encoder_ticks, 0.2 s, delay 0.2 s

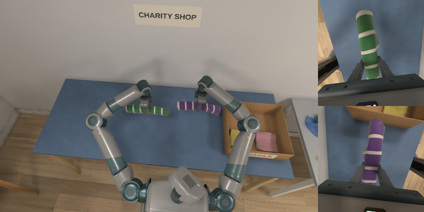R joints 110 23 -87 77 106 -104 -33, 662 -116 1072, -1 0 -100, -100 -1 1, 44. L joints 114 40 -90 94 109 -103 -33, 601 241 1070, 0 0 -100, 100 1 0, 49. Torso joints 588. Base. Camera -88 60 2245, 53 7 -85, 11 -99 -2
3299,2305,1055,2924,3256,867,1668,44,3341,2506,1023,3122,3288,871,1672,49,588,0,0,2048

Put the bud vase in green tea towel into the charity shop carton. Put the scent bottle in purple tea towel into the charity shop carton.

3300,2304,1055,2924,3257,867,1669,39,3342,2506,1024,3123,3288,870,1672,44,589,-1,-118,2049
